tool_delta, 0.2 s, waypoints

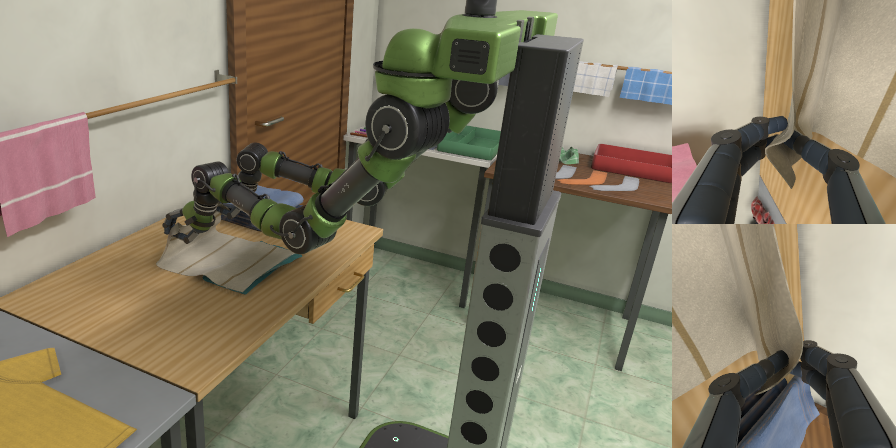R -333 727 1705, -70 59 41, -51 -81 30, 0, tips 0 -3 141, 12 6 145, -12 6 144. L -425 727 1520, -73 59 34, 54 81 -24, 0, tips 0 3 141, 12 -5 144, -12 -7 144. Base. Camera 1631, 2 41 91, 100 -5 0

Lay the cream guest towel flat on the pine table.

R499472484513500499500t500518489i500483491m500485492 L498527484487500500500t500483490i500515492m500515493
